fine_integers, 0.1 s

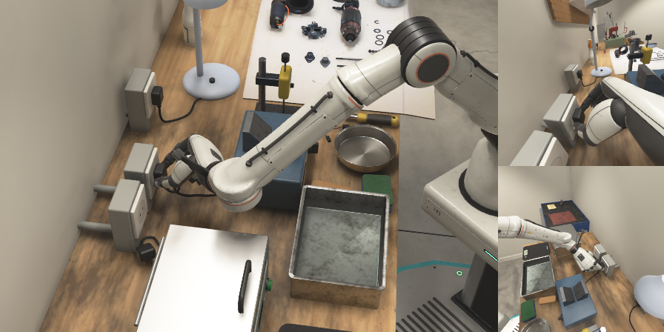R 657 -449 94, 47 -57 -68, -73 -68 6, 12, tips 19 48 174, 21 98 178, 9 64 89, -14 61 79, -32 60 72. Camera 1182 608 1245, -42 -58 -69, -81 59 0
65652,-44889,9409,23762,-10072,10049,1199,1883,4770,17431,2068,9755,17764,896,6444,8860,-1429,6071,7926,-3153,5956,7205

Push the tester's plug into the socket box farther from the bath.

65628,-44871,9399,23795,-10049,10024,0,1883,4670,17431,2068,9855,17764,894,6449,8855,-1328,6070,7931,-3223,5955,7208
